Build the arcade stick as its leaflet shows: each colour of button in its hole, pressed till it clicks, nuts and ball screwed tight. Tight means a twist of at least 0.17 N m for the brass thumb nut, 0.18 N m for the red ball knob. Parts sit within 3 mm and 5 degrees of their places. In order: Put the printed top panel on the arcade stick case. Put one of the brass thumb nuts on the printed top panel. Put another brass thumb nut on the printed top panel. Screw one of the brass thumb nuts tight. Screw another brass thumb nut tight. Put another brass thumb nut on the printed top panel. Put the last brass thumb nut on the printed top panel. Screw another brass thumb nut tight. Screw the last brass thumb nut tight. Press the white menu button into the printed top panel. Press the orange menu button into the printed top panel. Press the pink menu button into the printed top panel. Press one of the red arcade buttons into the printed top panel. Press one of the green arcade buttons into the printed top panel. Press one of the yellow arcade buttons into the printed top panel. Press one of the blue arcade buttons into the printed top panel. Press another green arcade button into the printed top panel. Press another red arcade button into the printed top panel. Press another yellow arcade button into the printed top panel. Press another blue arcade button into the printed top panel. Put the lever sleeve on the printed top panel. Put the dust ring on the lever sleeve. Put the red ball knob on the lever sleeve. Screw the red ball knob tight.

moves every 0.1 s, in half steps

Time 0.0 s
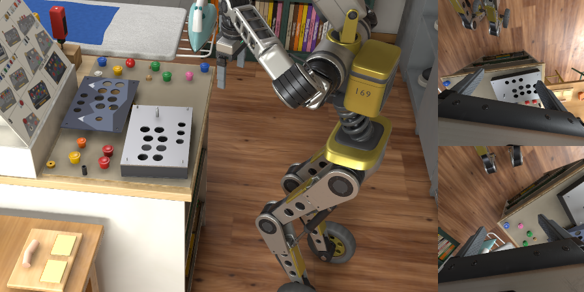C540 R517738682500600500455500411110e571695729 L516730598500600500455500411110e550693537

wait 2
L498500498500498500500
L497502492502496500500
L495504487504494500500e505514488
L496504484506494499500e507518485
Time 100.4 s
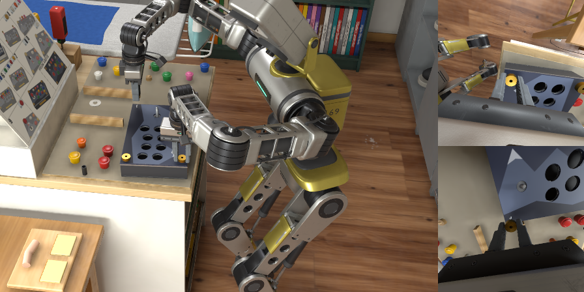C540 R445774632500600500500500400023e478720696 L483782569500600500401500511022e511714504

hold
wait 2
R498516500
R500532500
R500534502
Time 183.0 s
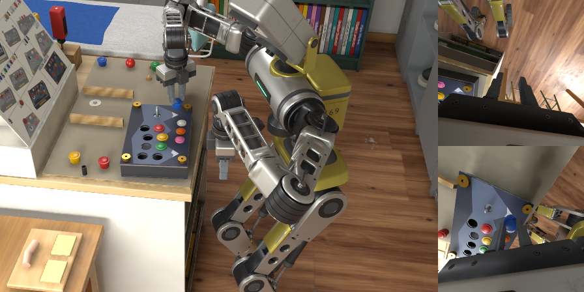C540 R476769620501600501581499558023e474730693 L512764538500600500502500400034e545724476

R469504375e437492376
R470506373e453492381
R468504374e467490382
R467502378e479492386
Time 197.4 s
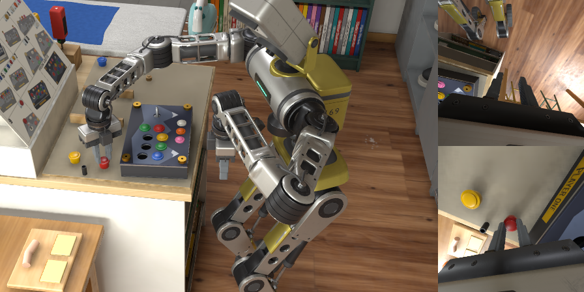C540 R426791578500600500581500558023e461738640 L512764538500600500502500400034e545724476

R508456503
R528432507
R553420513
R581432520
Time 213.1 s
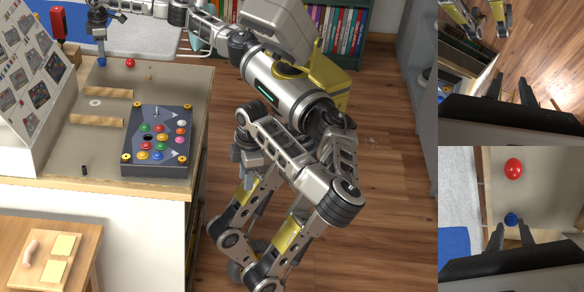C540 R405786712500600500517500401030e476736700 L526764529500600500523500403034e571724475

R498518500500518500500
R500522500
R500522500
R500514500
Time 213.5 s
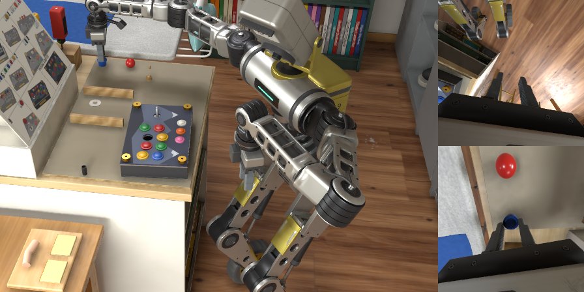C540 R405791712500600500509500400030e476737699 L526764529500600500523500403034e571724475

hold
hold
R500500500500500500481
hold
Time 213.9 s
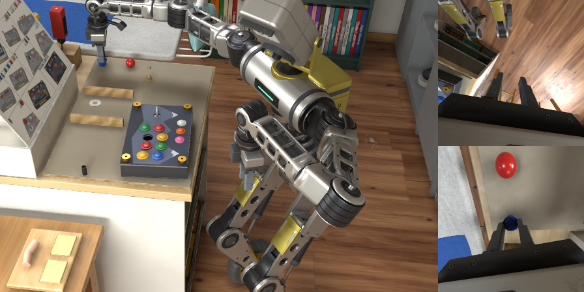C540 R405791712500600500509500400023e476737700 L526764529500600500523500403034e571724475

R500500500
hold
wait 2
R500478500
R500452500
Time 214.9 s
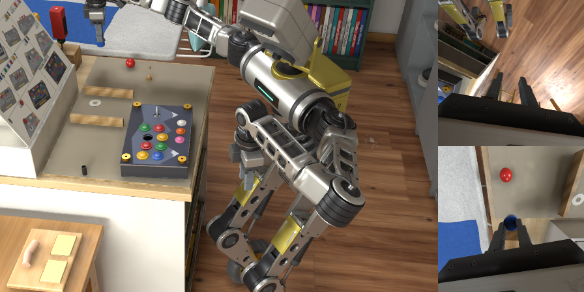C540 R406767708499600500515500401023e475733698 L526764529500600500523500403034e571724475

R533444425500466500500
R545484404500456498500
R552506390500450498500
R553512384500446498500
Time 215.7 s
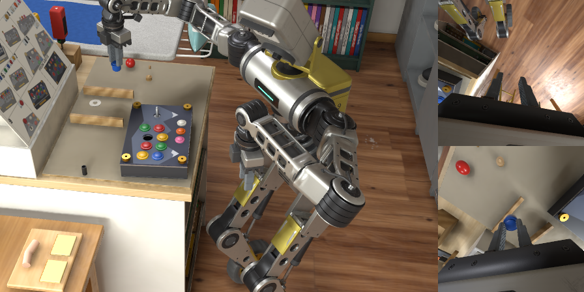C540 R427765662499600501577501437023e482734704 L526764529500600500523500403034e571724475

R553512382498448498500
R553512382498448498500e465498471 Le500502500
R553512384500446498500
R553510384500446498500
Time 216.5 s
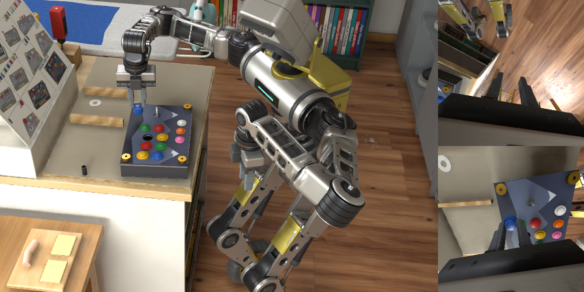C540 R449770612499600500599500512023e462735683 L526764529500600500523500403034e571724475

R545512402500456498500e461482422
R538512417500464500500e470486431
R525516444498474500500
R513518469498484500500
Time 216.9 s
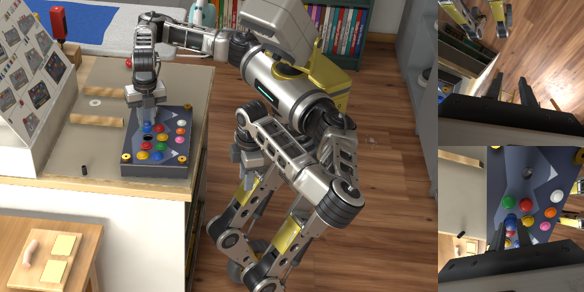C540 R457773596500600500593500536023e455733667 L526764529500600500523500403034e571724475

R505514488
R502506496
hold
hold
hold
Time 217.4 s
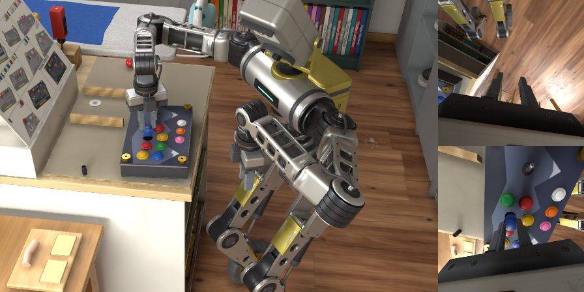C540 R457774595500600500593500537023e454734666 L526764529500600500523500403034e571724475

R498514500
R498526500
R498532500
R498532500
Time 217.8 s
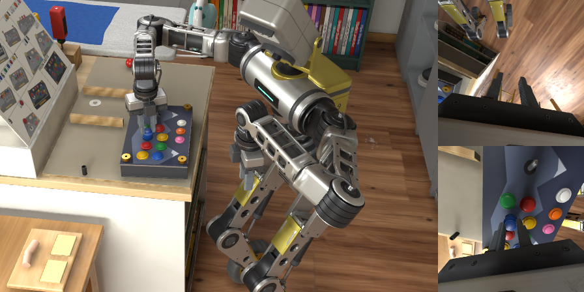C540 R457779595500600500593500537023e455736666 L526764529500600500523500403034e571724475

R500530500
R500526502
R500514500
hold
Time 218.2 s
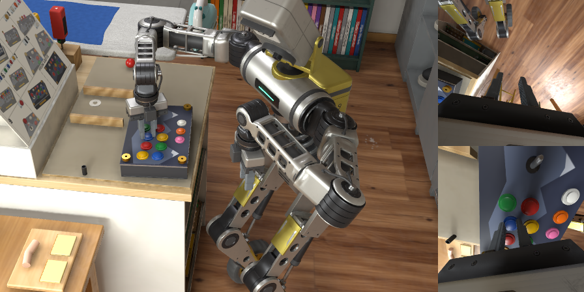C540 R457782595499600500593501537023e455737667 L526764529500600500523500403034e571724475

hold
R500506500
R500500502500500498510
R500498502500500498507
hold
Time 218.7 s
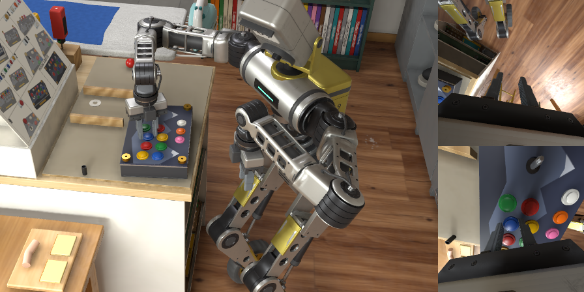C540 R457782596500600500593500537033e455737667 L526764529500600500523500403034e571724475

hold
R498496498
R492482495
R479472488500500500497
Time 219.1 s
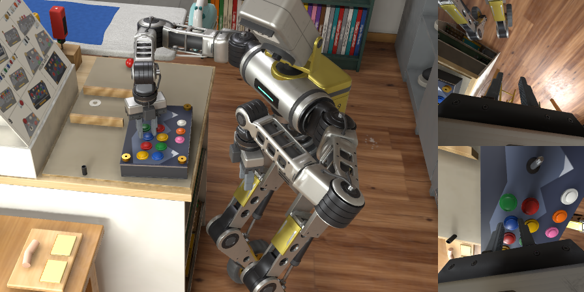C540 R456780595500600500593500537030e455737666 L526764529500600500523500403034e571724475

R449478469
R422492451
R405506441
R399512438
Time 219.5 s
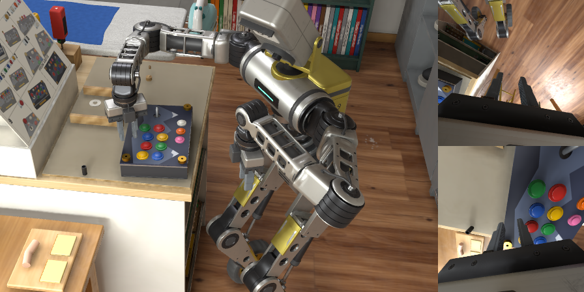C540 R441778586501600500593499537027e452736656 L526764529500600500523500403034e571724475

R397516438
R399516440
R412516448
R428518457
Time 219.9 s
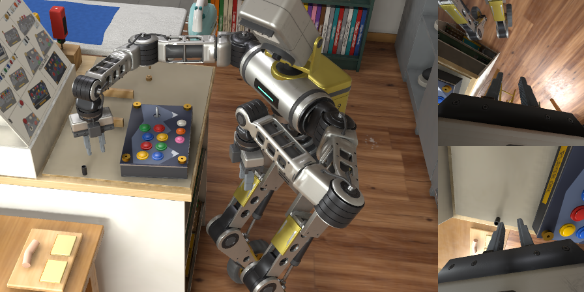C540 R420781573501600500593499537027e451735637 L526764529500600500523500403034e571724475

R452520471
R473520485
R486514495
hold
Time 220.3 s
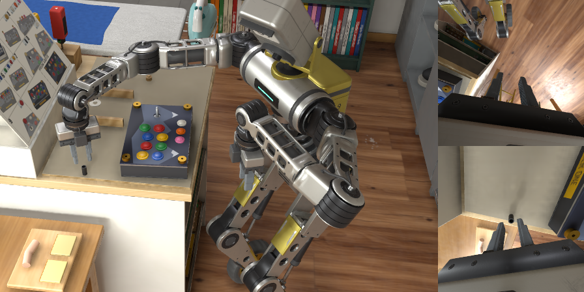C540 R413785569501600500593499537027e453736629 L526764529500600500523500403034e571724475

hold
hold
hold
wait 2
R502512498
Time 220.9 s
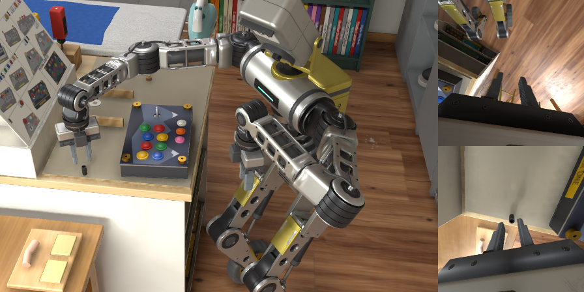C540 R413785569500600500593500537027e453736629 L526764529500600500523500403034e571724475

R502524498
R502530498
R500530500
R500526500
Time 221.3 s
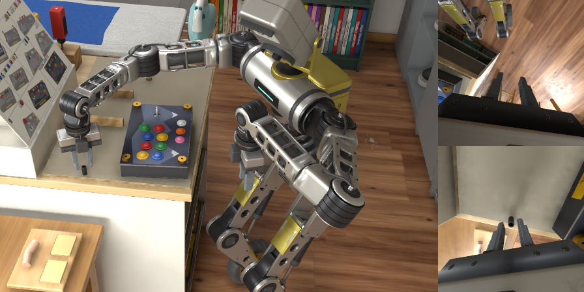C540 R413791569500600500593500537027e453739629 L526764529500600500523500403034e571724475

R500520500
R500510500
R500504500
hold
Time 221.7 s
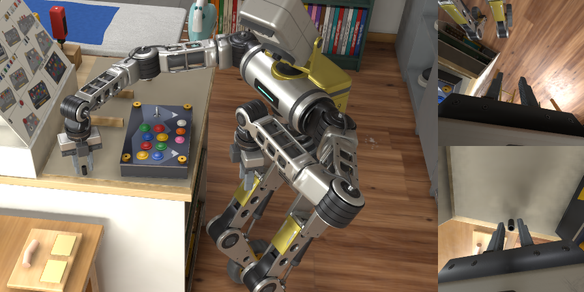C540 R413794569500600500593500537027e453740629 L526764529500600500523500403034e571724475

R500500500500500500473
hold
hold
hold
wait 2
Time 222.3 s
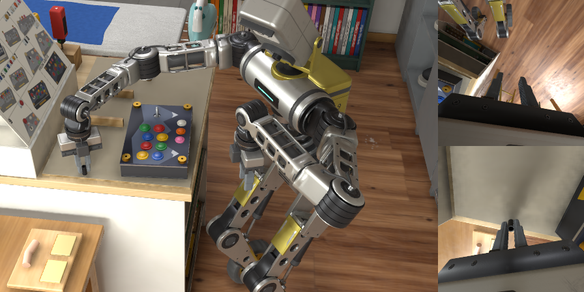C540 R413794569500600500593500537012e453740629 L526764529500600500523500403034e571724475

R502482504
R509462511
R529450533
R553448557
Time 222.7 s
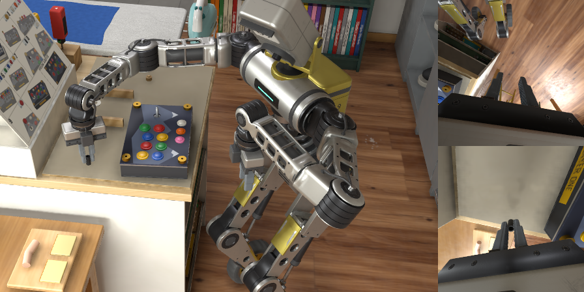C540 R416787572500600500593500537012e452738635 L526764528500600500523500403034e571724475

R567452575
R575460581e502486603
R579466584e511486599
R578466586e519488598
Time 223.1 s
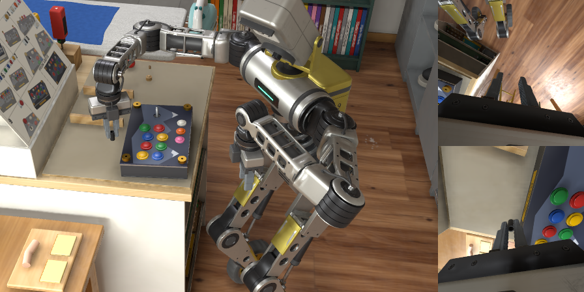C540 R432778589499600499593501537012e452735658 L526764529500600500523500403034e571724475

R578466586
R578466586
R576466585
R575468581
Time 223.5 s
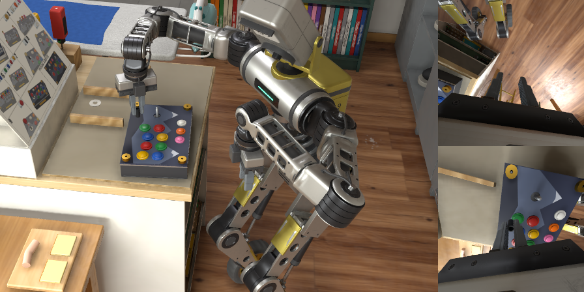C540 R451769610499600499593501537012e459733677 L526764529500600500523500403034e571724475

R568474573
R555482559502500498500
R538496540
R522506524
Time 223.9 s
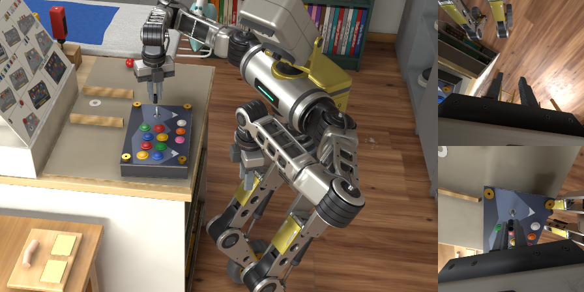C540 R461767621499600500593500537012e467732689 L526764529500600500523500403034e571724475

R509506511
hold
hold
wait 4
R500518500
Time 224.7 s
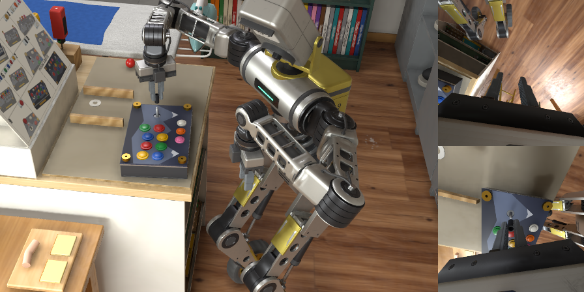C540 R462767622500600500593500537012e468732691 L526764529500600500523500403034e571724475

R500532502
R498530502
R498522502
R500518500
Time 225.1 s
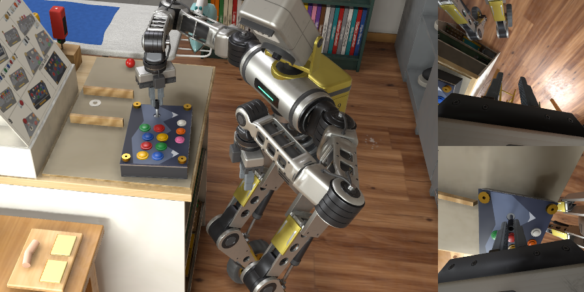C540 R461773622500600500593500537012e469734692 L526764529500600500523500403034e571724475

R500514500
R500508500
hold
hold
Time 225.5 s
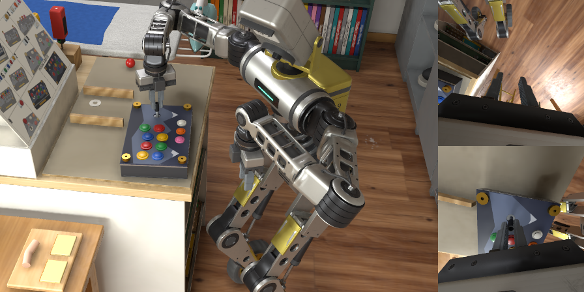C540 R461775622500600500593500537012e469735692 L526764529500600500523500403034e571724475

R500512500
R500524500
R500528500
R500524500500500500512
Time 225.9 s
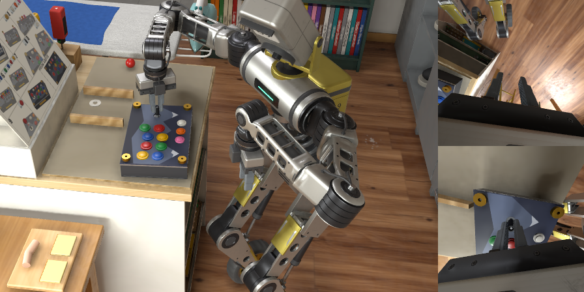C540 R461779622500600500593500537012e469736693 L526764529500600500523500403034e571724475

R500514500
hold
hold
R500496500
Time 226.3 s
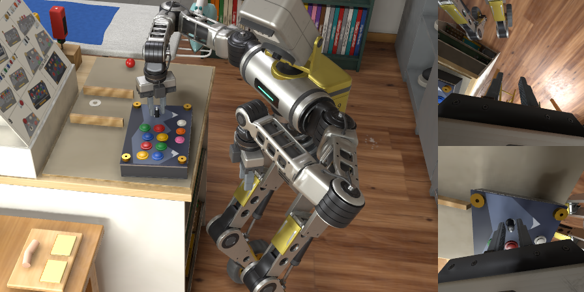C540 R461781622500600500593500537024e469736693 L526764529500600500523500403034e571724475

R498478502
R489460505500500500524
R460460522
R428470541
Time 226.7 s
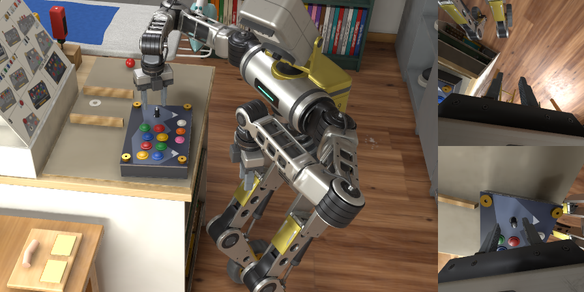C540 R458775624500600500593500537048e470735694 L526764529500600500523500403034e571724475

R406492556
R398514561
R396528563500500500500
R394532564
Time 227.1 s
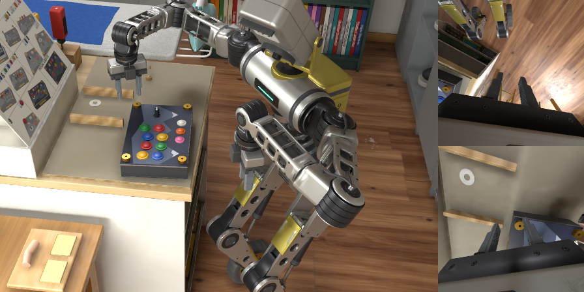C540 R439775635501600500593499537048e473735697 L526764529500600500523500403034e571724475

R394534564e494500495
R398536561
R409536554
R426534543
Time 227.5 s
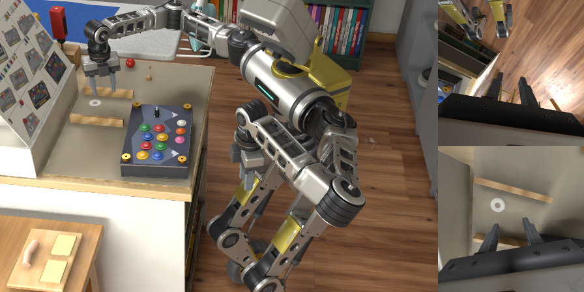C540 R415783650501600500593499537048e471736694 L526764529500600500523500403034e571724474

R451530528
R473526514
R487516505
R496506502
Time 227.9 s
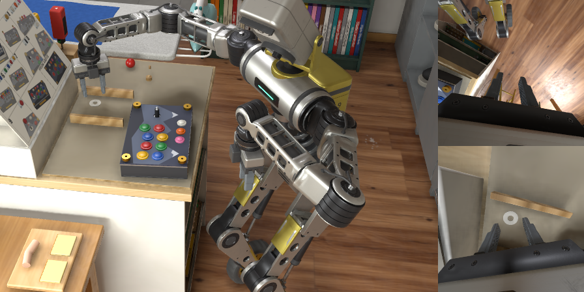C540 R407788654501600500593499537048e468738692 L526764529500600500523500403034e571724474

hold
hold
hold
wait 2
R500512498
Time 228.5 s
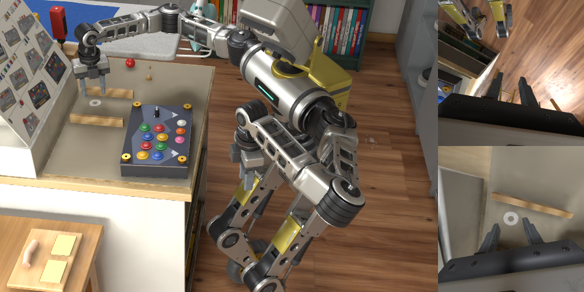C540 R407789654500600500593500537048e469738692 L526764529500600500523500403034e571724474

R500524498
R500530498
R500530498
R500526498
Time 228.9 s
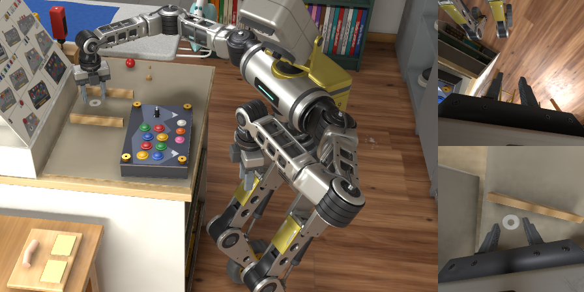C540 R407795654500600500593500537048e468739692 L526764529500600500523500403034e571724474

R500522500
R500512500
hold
R500500500
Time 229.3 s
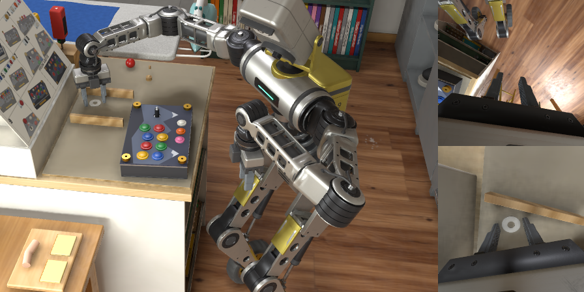C540 R407797654500600500593500537048e468740692 L526764529500600500523500403034e571724474

R500500500500500500475
hold
hold
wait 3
R504480498
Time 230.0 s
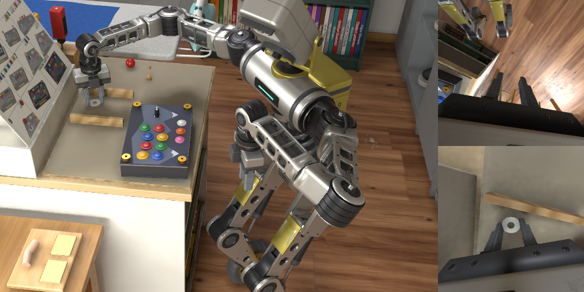C540 R407797654500600500593500537034e468740692 L526764529500600500523500403034e571724474

R515458493
R542442476
R570440458
R589444448500500500500
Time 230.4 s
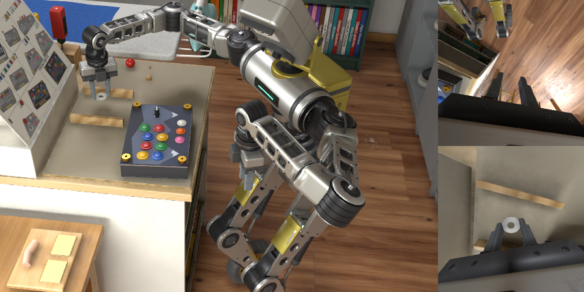C540 R414788650500600500593500537034e471737695 L526764529500600500523500403034e571724474

R598450441
R602456439
R604458439
R606466438
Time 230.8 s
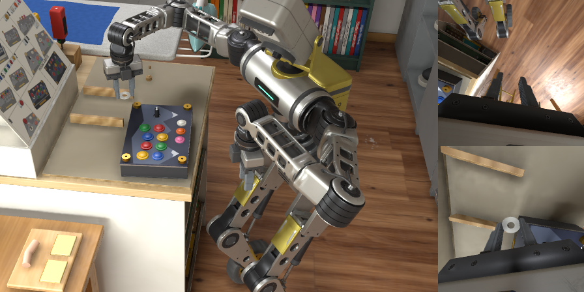C540 R438776636499600500593501537034e473735697 L526764529500600500523500403034e571724474

R604472437e485488485 Le500500502
R594480444
R579488455
R551504469
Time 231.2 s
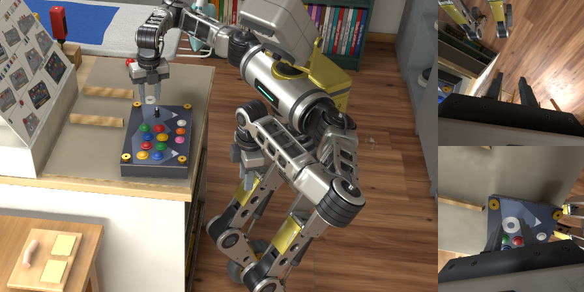C540 R458772624499600500593501537034e470733693 L526764529500600500523500403034e571724475

R526516482
R511516493
R504506498
hold
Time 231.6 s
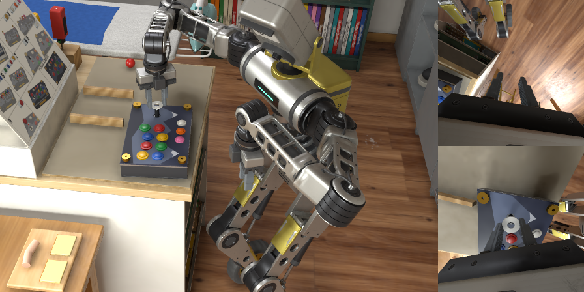C540 R462774622500600500593500537034e469734692 L526764529500600500523500403034e571724475

hold
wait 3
R500510500
R500520500
R500520500
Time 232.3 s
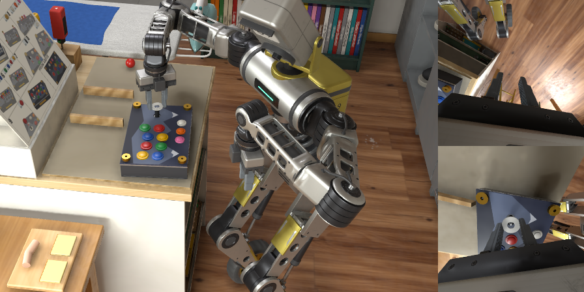C540 R462776622500600500593500537034e469734692 L526764529500600500523500403034e571724475

R500514500
R500512500
R500512500
hold
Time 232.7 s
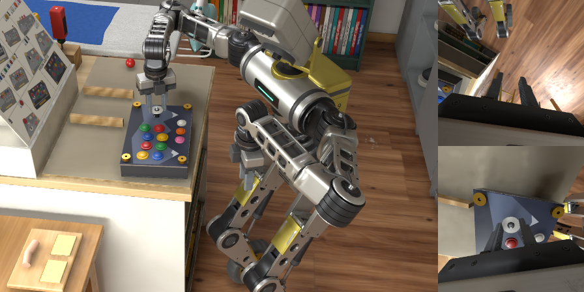C540 R462779622500600500593500537034e469735693 L526764529500600500523500403034e571724475

hold
hold
R500510500
R500518500
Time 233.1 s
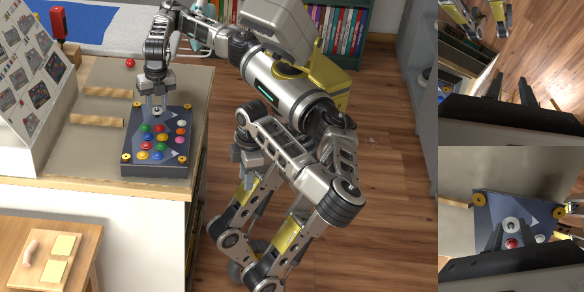C540 R462780622500600500593500537034e469736693 L526764529500600500523500403034e571724475

R500522500
R500518500500500500511
R500512500
hold
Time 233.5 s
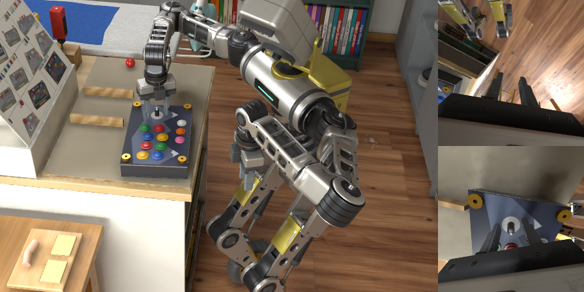C540 R462783622500600500593500537045e470736693 L526764529500600500523500403034e571724475

hold
R500500500
R500482504500498500500
R495462514500492500500
R482460546500474500500
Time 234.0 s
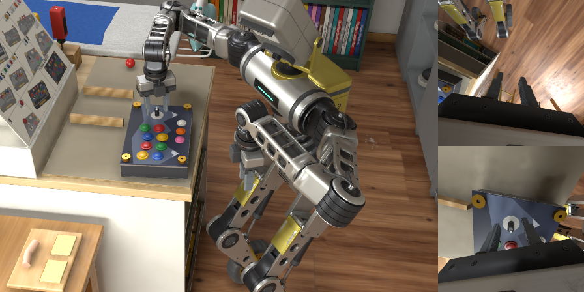C540 R461779623500600500592500539045e470736694 L526764529500600500523500403034e571724475

R470470584500456500500
R464488607500442500500
R459506617500436500500
R457512619500434500500
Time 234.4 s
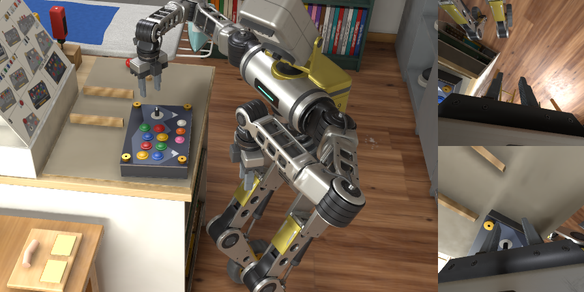C540 R453776645500600500569500572045e487734708 L526764529500600500523500403034e571724475

R457514619500434500500
R459514619500434502500e563500530
R459514619502434502500e552504521
R457512619502432502500e537502513
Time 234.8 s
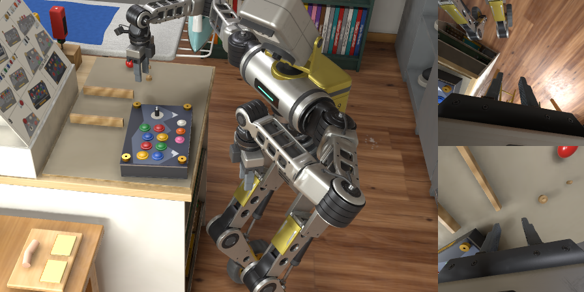C540 R444779671500600499527501596045e501733715 L526764529500600500523500403034e571724475

R457514619502432500500
R457514619500434500500
R459514615500436500500
R462514601502442502500
